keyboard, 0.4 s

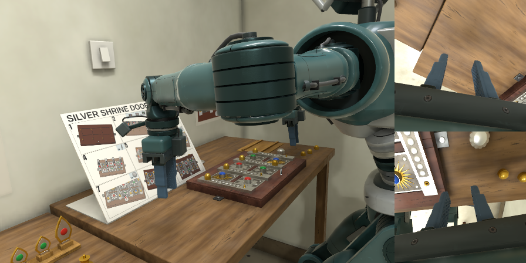R 352 278 1061, 9 99 -6, 51 0 86, 35. L -77 245 591, 0 100 0, 29 0 96, 40. Base. Camera 359, -1 21 98, 100 5 0

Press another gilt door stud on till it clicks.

R> d49 f9 w58 k2 q3 l3
